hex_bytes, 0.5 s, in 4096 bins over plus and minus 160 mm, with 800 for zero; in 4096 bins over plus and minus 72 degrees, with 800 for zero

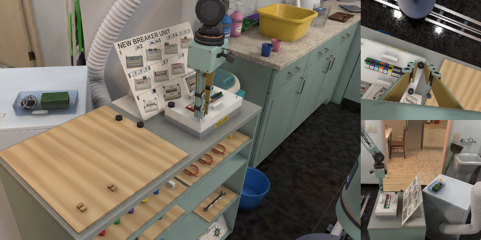R 105 562 923, 0 100 0, -50 0 -87, 24. Base. Camera 1511, 3 55 83, 100 -6 0

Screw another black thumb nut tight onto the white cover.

8008028BF800800800ED7800800800
